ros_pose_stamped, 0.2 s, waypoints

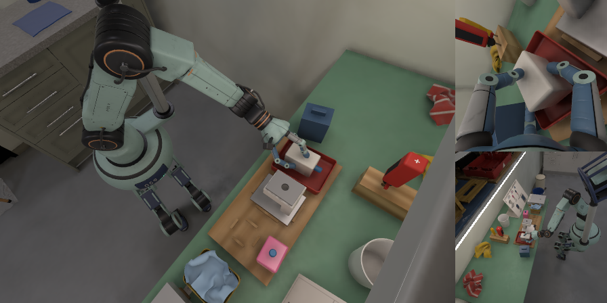R 422 428 79, 84 21 -50, -48 -12 -87, 49, tips 0 -22 146, 35 17 146, -34 16 146. Base. Camera 576 101 722, -44 22 -87, 63 77 -12
pose: {position: {x: 0.4221, y: 0.4280, z: 0.0795}, orientation: {x: -0.682, y: 0.532, z: -0.310, w: 0.394}}
gripper: {position: 0.0491}
thumb: {thumb_x: 0.0000, thumb_y: -0.0218, thumb_z: 0.1462}
index: {index_x: 0.0349, index_y: 0.0170, index_z: 0.1459}
middle: {middle_x: -0.0336, middle_y: 0.0158, middle_z: 0.1459}
base: {forward: 0.0000, left: 0.0000, turn_left: 0.000}

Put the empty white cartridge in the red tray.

pose: {position: {x: 0.4223, y: 0.4281, z: 0.0784}, orientation: {x: -0.684, y: 0.533, z: -0.308, w: 0.392}}
gripper: {position: 0.0568}
thumb: {thumb_x: 0.0000, thumb_y: -0.0268, thumb_z: 0.1462}
index: {index_x: 0.0389, index_y: 0.0200, index_z: 0.1459}
middle: {middle_x: -0.0376, middle_y: 0.0188, middle_z: 0.1459}
